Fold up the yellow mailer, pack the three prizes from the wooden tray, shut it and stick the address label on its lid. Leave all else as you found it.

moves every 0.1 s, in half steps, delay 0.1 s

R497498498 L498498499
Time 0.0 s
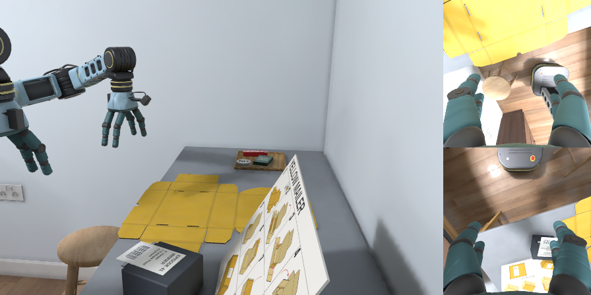C516 R412555404500600500541500591112t519434631i519566631m481566631r481434631e344512370 L432568522500600500459500409112t519566631i519434631m481434631r481566631e375535568

R497494498 L498494499
R496484500e503488502 L497484498e501484498
R497470501e503472502 L496468500e501468498
R497452501e503454502 L496452500e500452500
R497438498e502442504 L496438500e501440498
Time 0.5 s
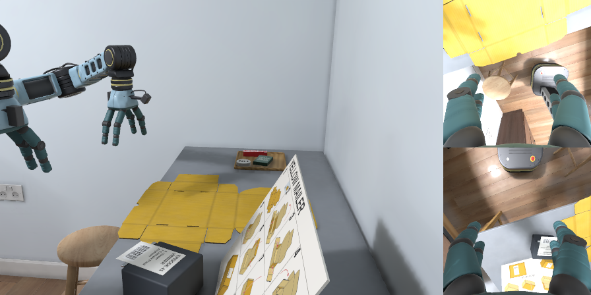C516 R412553404500600500541500591112t519434631i519566631m481566631r481434631e344510371 L432566522499600500459500409112t519566631i519434631m481434631r481566631e375534568

R497428498e501438506 L497428498e504434498
R497432498e501438506 L498430499e504436498
R498436499e502442504 L498434499e504438498
R497438501e502442504 L497438501e501438498
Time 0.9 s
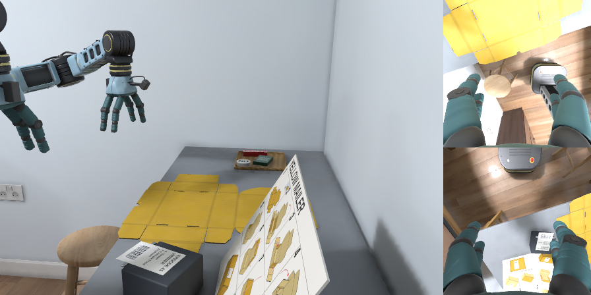C516 R412543404500600500540500591112t519434631i519566631m481566631r481434631e344501371 L432556522500600500459500409112t519566631i519434631m481434631r481566631e376524568

R497440501e502442501 L497440501e501440498
R496440500e502442501 L496440500e501438498
R497438498e502442501 L497438498e501438498
R497440498e502442501 L497438498e501438498
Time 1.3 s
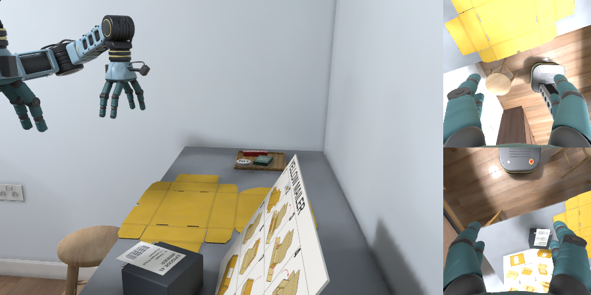C516 R412533405500600500541500591112t519434631i519566631m481566631r481434631e344492371 L432547522499600500459500409112t519566631i519434631m481434631r481566631e376515568

R497442498e502442501 L497440498e501438498
R497448498e502444501 L497448498e500440500
R497460498e501454498 L496460500e500452500
hold
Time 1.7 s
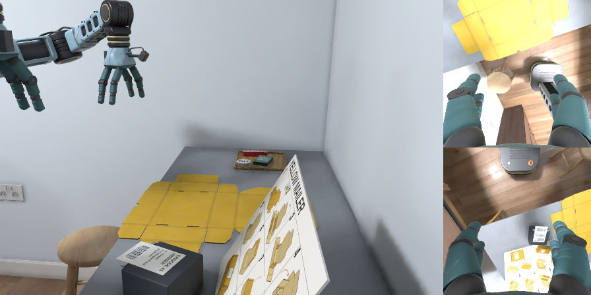C516 R412524404500600500541500591112t519434631i519566631m481566631r481434631e344482371 L432538522499600500459500409112t519566631i519434631m481434631r481566631e376506568

hold
L498494499
hold
hold
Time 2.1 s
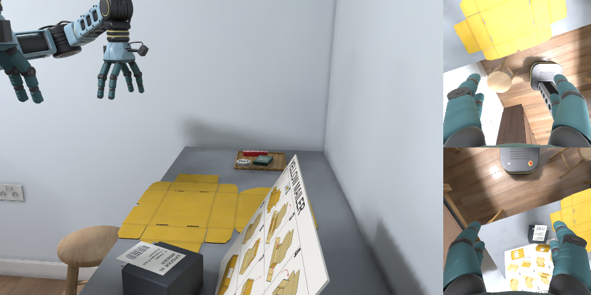C516 R412522404500600500541500591112t519434631i519566631m481566631r481434631e344479370 L432535522499600500459500409112t519566631i519434631m481434631r481566631e375502568

hold
R496498500
B503502502
B509506508
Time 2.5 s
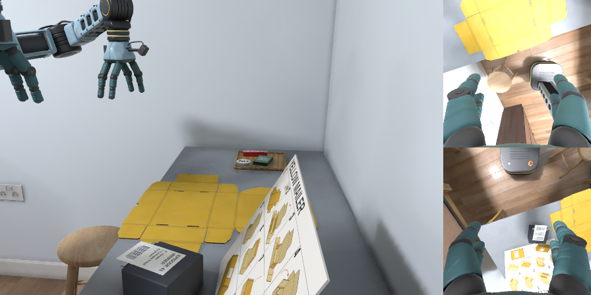C516 R412522404500600500541500591112t519434631i519566631m481566631r481434631e344479370 L432535522499600500459500409112t519566631i519434631m481434631r481566631e375502568

B518513515
B527520523
B536526529
B542531535
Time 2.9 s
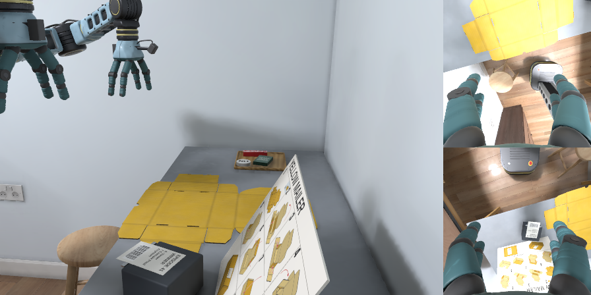C516 R425521412500600500536500593112t519434631i519566631m481566631r481434631e357479374 L439534531500600500464500407112t519566631i519434631m481434631r481566631e380502573

B547535540
B550538543
B552540544
B552540544
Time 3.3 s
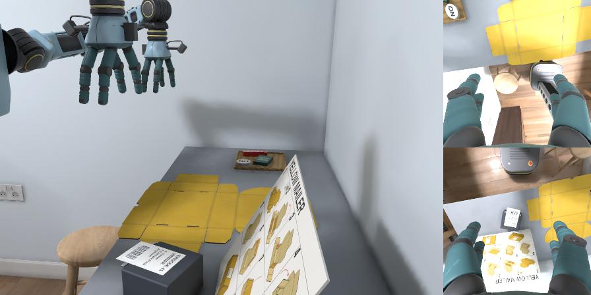C516 R460522438500600500523500597112t519434631i519566631m481566631r481434631e400479392 L458535558500600500477500403112t519566631i519434631m481434631r481566631e393502592

B551539544
B548537542
B544533537
B538528532
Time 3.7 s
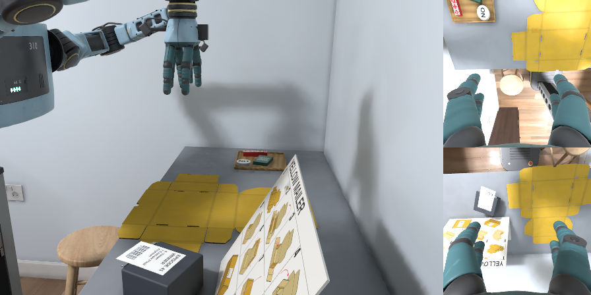C516 R485522463500600500511500599112t519434631i519566631m481566631r481434631e426479407 L469535581499600500488500401112t519566631i519434631m481434631r481566631e400502606

B531523526
B523517520
B514510512
B506504505
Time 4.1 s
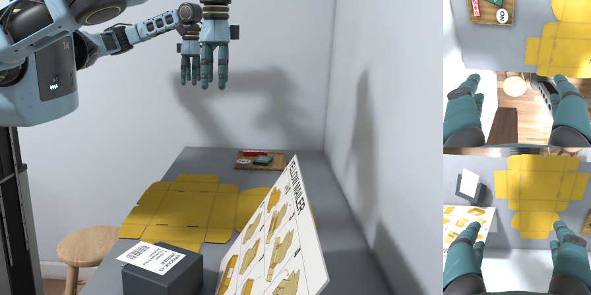C516 R500522480500600499504501600112t519434631i519566631m481566631r481434631e449478422 L475535597499600499496499400112t519566631i519434631m481434631r481566631e405502619

hold
hold
hold
hold
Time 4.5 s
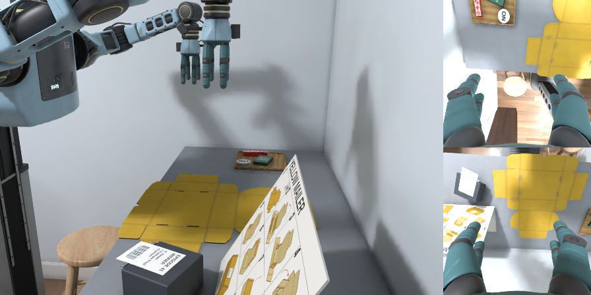C516 R499521479500600500504500600112t519434631i519566631m481566631r481434631e449479423 L474534596500600500496500400112t519566631i519434631m481434631r481566631e405502619

hold
hold
hold
hold
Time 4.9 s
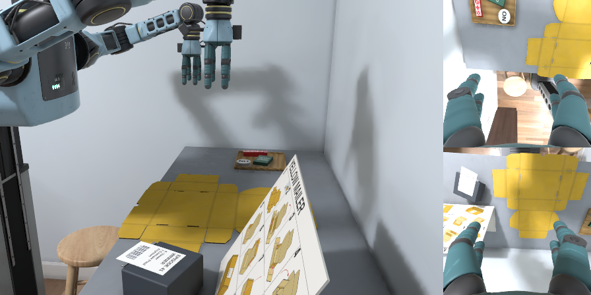C516 R500522480500600500504500600112t519434631i519566631m481566631r481434631e449479423 L475535597499600500496500400112t519566631i519434631m481434631r481566631e405502619

R495502497500498500500
R495516497499492502500
R492542495498478506500e513532494
R485572490499464509500e521556485
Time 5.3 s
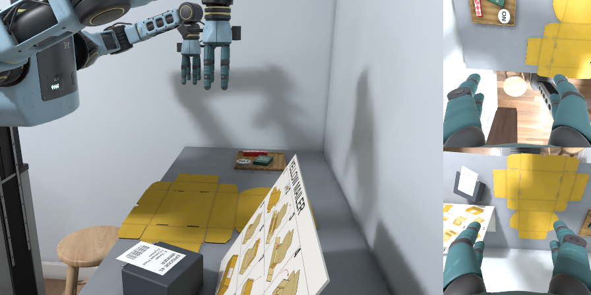C516 R500523480499600499502501600112t519434631i519566631m481566631r481434631e450479423 L475535597500600500496500400112t519566631i519434631m481434631r481566631e405502619

R476600485500446512500e524584473
R467624481501432513500e524606466
R459642479506418513500e518628457
R449654475509410513500e509648452
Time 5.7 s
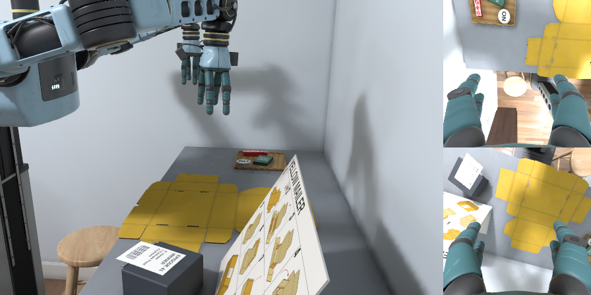C516 R495542478493600498467499594112t519434631i519566631m481566631r481434631e454495417 L475535597500600500496500400112t519566631i519434631m481434631r481566631e405502619

R441658470512404507500e493664448
R435654464514404504500e473670445
R432644457515406498500e453668444
R431634452513412494500e434658444
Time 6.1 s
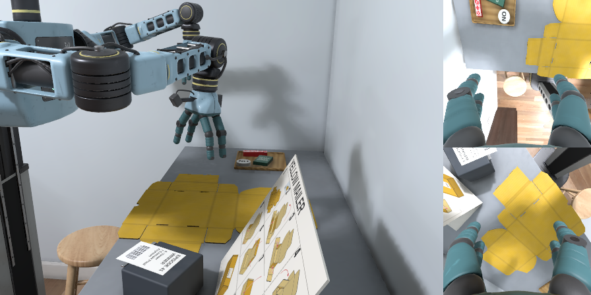C516 R488563474490599500429493570112t519434631i519566631m481566631r481434631e453514411 L475535597500600500496500400112t519566631i519434631m481434631r481566631e405502619

R433620446511420490500e420644447
R435604442507430488500e412626452
R439586440503440488500e409604457
R445568441500450488500e415582463
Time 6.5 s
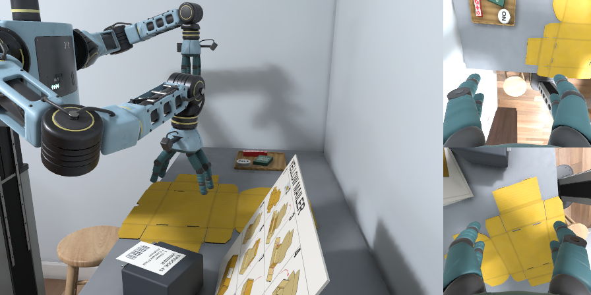C516 R478582466494600503406494533112t519434631i519566631m481566631r481434631e442537402 L475535597500600500496500400112t519566631i519434631m481434631r481566631e405502619

R453552447496458491500e427562470
R466538457495470492500e442544480
R476524471496480495500e463526488
Re480514494
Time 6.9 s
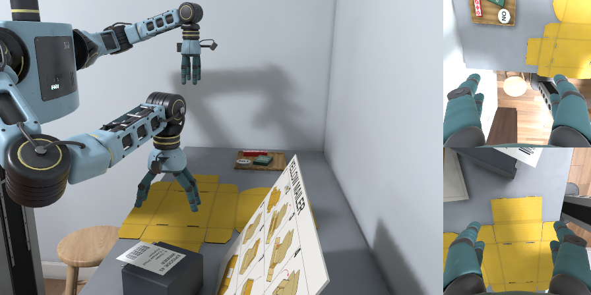C516 R471590458499600501401499511112t519434631i519566631m481566631r481434631e429549396 L475535597500600500496500400112t519566631i519434631m481434631r481566631e405502619

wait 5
R497498498
hold
R496498495
hold
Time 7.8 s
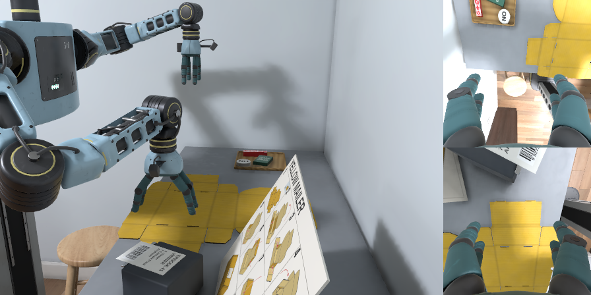C516 R470591457500600500400500508112t519434631i519566631m481566631r481434631e426550396 L475535597500600500496500400112t519566631i519434631m481434631r481566631e405502619

hold
hold
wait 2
L499498497500504500500
L500498493503512499500
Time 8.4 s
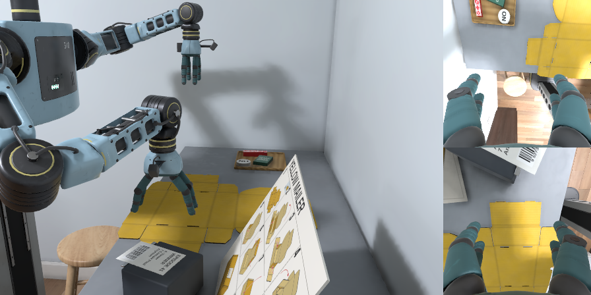C516 R470591457500600500400500508112t519434631i519566631m481566631r481434631e426550395 L475535597500600500496500400112t519566631i519434631m481434631r481566631e405502619

L502496489504522500500
L505496484506532499500
L508494479507542500500e519490496
L511496471507554500500e525494494
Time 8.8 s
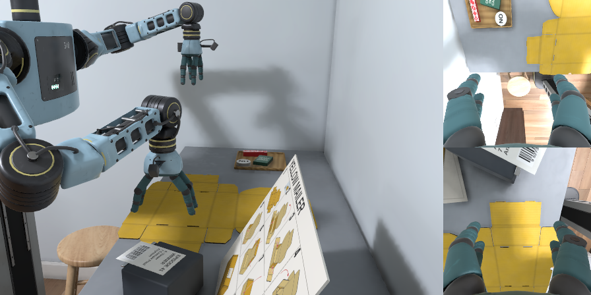C516 R470591457500600500400500508112t519434631i519566631m481566631r481434631e426550395 L476534596500600502484502401112t519566631i519434631m481434631r481566631e406501618

L514498464508566503500e530496493
L514500455506576502500e534498491
L516504444505586503500e540502490
L517508435504596505500e544504487
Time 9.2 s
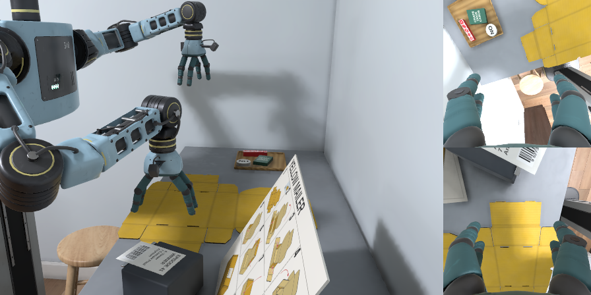C516 R470591457500600500400500508112t519434631i519566631m481566631r481434631e426550395 L479534589500600506445506417112t519566631i519434631m481434631r481566631e412500617

R498498499 L518514426502604504500e549516486
L516520418500612504500e550524484
Re500500500 L513526411494618506500e551538483
Re500500500 L508532408488622504500e549548482
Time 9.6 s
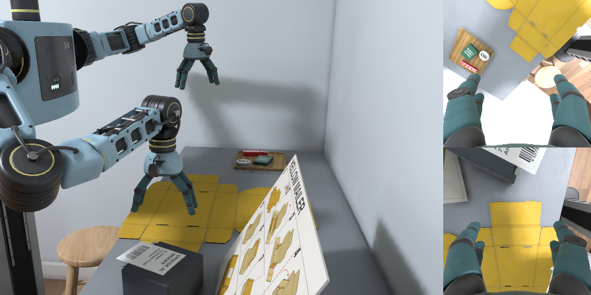C516 R470591457500600500400500508112t519434631i519566631m481566631r481434631e426550395 L481537579502600507411505454112t519566631i519434631m481434631r481566631e417502615

Re500500500 L502536407483624504500e543562480
L497540408478624501500e537576479
L491542414473622497500e527582479
L487542423469618492500e516592479
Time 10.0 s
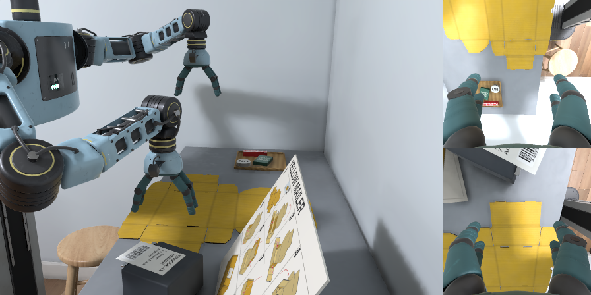C516 R470591456500600500400500508112t519434631i519566631m481566631r481434631e426550395 L482542564501600497402502519112t519566631i519434631m481434631r481566631e425510612

L483542437466610490500e501598479
L479542451464602486500e487604480
L475542468463594484500e472604480
L474544486463584479500e457602482
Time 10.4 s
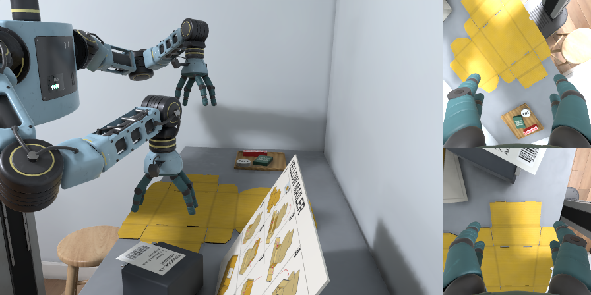C516 R470591456500600500400500508112t519434631i519566631m481566631r481434631e426550395 L480549554500598479430515570112t519566631i519434631m481434631r481566631e426524609

L473544502466574476500e444596484
L469546518469564474500e434588484
L468546532474554474500e427578485
L463546543478544474500e420566485
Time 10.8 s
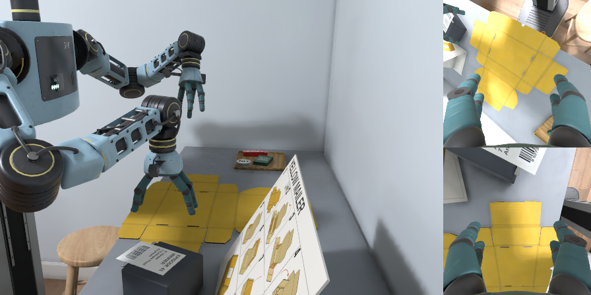C516 R470591456500600500400500508112t519434631i519566631m481566631r481434631e426550395 L476556554500592461466537587112t519566631i519434631m481434631r481566631e418540607

L462544552484536476500e419554486
L459542557489530476500e418542488
L458540559494526480500e423532491
L459536557497520482500
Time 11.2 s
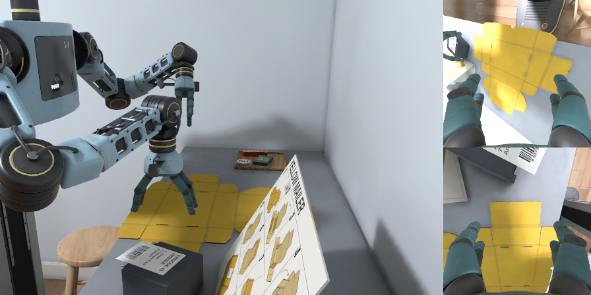C516 R470591457500600500400500508112t519434631i519566631m481566631r481434631e426550395 L470563563503587451492549587112t519566631i519434631m481434631r481566631e402551604

L462530552500516486500
L467524545503512488500
L470518536504510490500
L477512526
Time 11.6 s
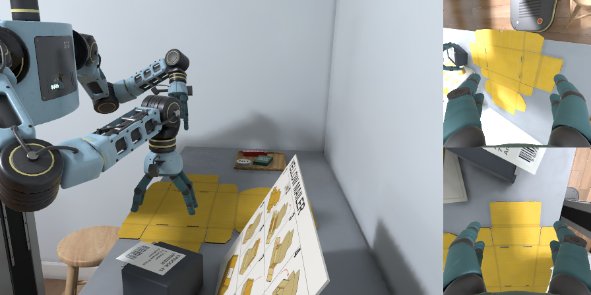C516 R470591457500600500400500508112t519434631i519566631m481566631r481434631e426550395 L465568571506587450503550587112t519566631i519434631m481434631r481566631e393553603

L486508515502504497500
hold
L496500502
hold
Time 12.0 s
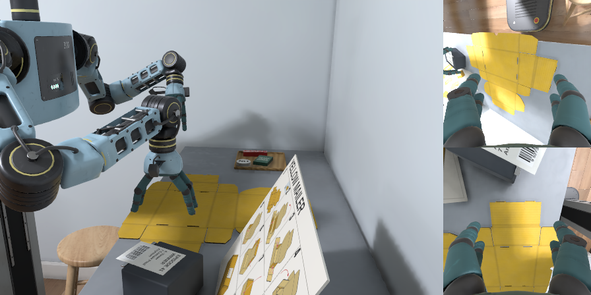C516 R470591457500600500400500508112t519434631i519566631m481566631r481434631e426550395 L463569573507587451505549587112t519566631i519434631m481434631r481566631e391554602

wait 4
L497498498
L495498497
hold
hold
hold
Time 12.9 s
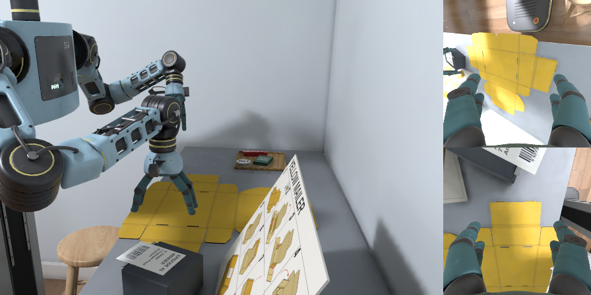C516 R470591457500600500400500508112t519434631i519566631m481566631r481434631e426550395 L463569573507587451505549587112t519566631i519434631m481434631r481566631e390554602

R500544500 Lt500495500i500505500m500505500r500495500
R503586499 Lt500488500i500512500m500512500r500488500
R504614498 Lt500488500i500512500m500512500r500488500
R504616498 Lt500489500i500511500m500511500r500489500
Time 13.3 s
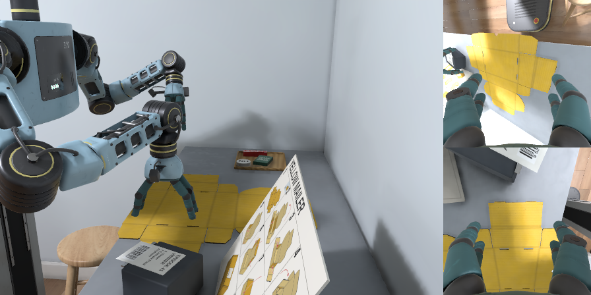C516 R470596457499600500400499508112t519434631i519566631m481566631r481434631e425551396 L463569573507587451505549587105t519560631i519439631m481439631r481561631e390554602

R503600499499500497500 Lt500489500i500511500m500511500r500489500
R501580498 Lt500489500i500511500m500511500r500489500
R498562499 Lt500489500i500511500m500511500r500489500
R498550499 Lt500489500i500511500m500511500r500489500
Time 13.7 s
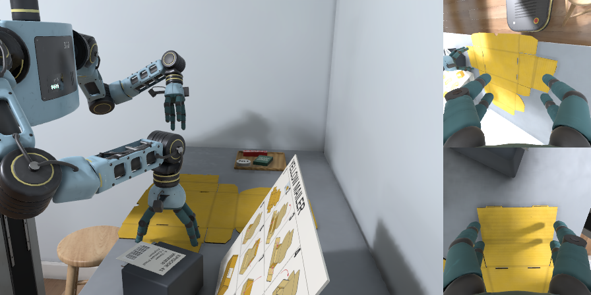C516 R471614457500600500400500508112t519434631i519566631m481566631r481434631e423555398 L463569572507587451505549587074t519544631i519454631m481454631r481546631e390554602

R498534499 Lt500489500i500511500m500511500r500489500
Lt500488500i500511500m500511500r500489500
Lt500490500i500512500m500512500r500488500
Lt500494500i500506500m500506500r500494500
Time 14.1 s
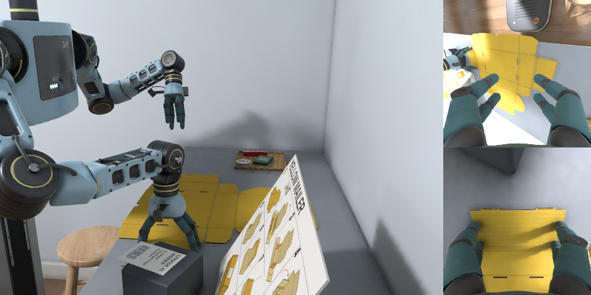C516 R471617457500600500400500508112t519434631i519567631m481567631r481434631e422556398 L462568572507587451505549587051t519532631i519465632m481465632r481535632e390554602

Lt500497500i500506500m500506500r500494500
R497518498m500498501 Lt500496499i500505499m500505499r500495499
Ri500498501 Lt500491498i500513497m500513497r500487497
Lt500500499i500502500m500502500r500498500
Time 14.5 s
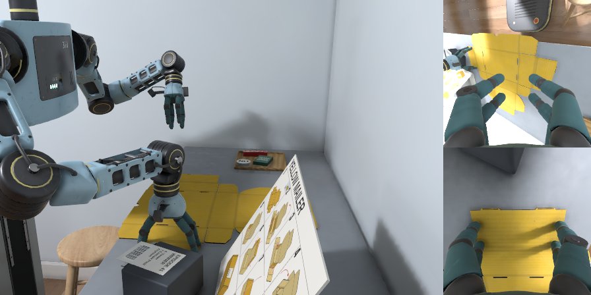C516 R471617457500600500400500508112t519434631i519567631m481567631r481434631e422556398 L462569573507587451505549587036t519525631i519473631m481473631r481527631e390554602

L504498498t500503500
Ri500498501 Lt500504501i500496501m500496501r500504501
Rm500498501 L504500498
L504500498
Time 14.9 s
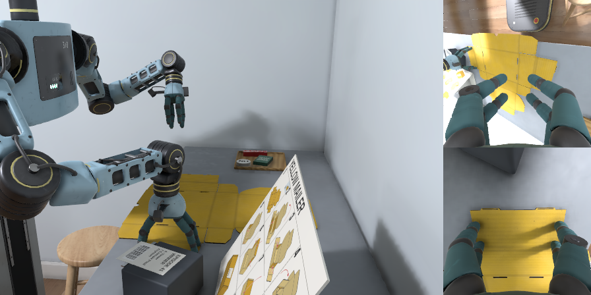C516 R471617457500600500400500508112t519434631i519567631m481567631r481434631e422556398 L463568573507587451505549587032t519525631i519476631m481476631r481524631e391554603

Ri500497501m500497501
hold
hold
R469516500 L467526503485498498500e444500495
R442516501m500497502 L434552508469496497500e393496486
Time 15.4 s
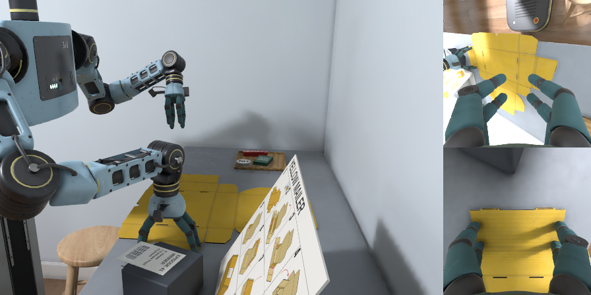C516 R471617457500600500400500508112t519433631i519566631m481566631r481433631e422556398 L463569573507587451505549587033t519525631i519475631m481475631r481525631e391554603

R416516501 L406572514457496497500e358490474
R399514502t499503501m500499501r500503501 L392578517454494494500e362496453
R397514501499502497500t499504502r500504502 L387580518454494494500e380504436
R397514501i500501501m500501500 L388582517453492496500e401512428
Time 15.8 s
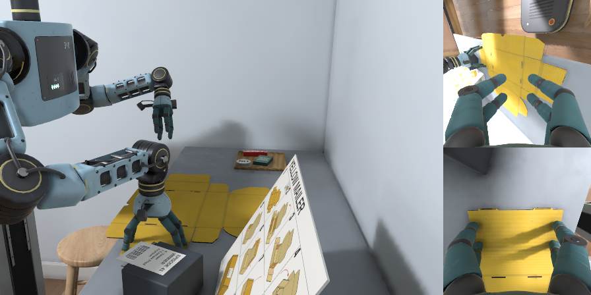C516 R460617458499600500400499509112t518432630i519564632m481564632r481432630e418556395 L450579574510573433505567574033t519525631i519475631m481475631r481525631e373553599

R400512501t500504502r500504502 L393586515453494496500e423512430
R405512501t500504502i500502500r500505502 L397588513456494496500e444508443
R428512502 L409590509460496496500e461496468
R453512499t500504501 L424594504467496496500e480496487
